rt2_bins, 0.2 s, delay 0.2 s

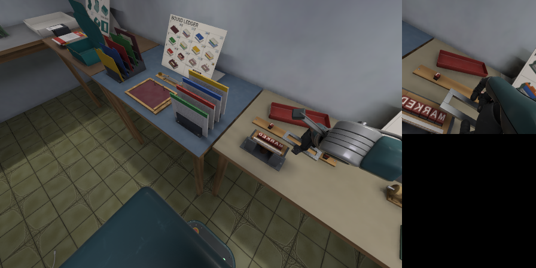R 533 -42 132, 6 17 -98, 99 -9 5, 24, tips 17 20 107, 17 73 108, 6 44 65, -10 42 58, -22 41 52. Base. Camera 110 43 564, 46 38 -81, 63 -77 0

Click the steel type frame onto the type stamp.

0 121 152 123 127 126 135 231 128 128 128 128 128 128 128 128 128 128 128 128 128 128 128 128 128 128
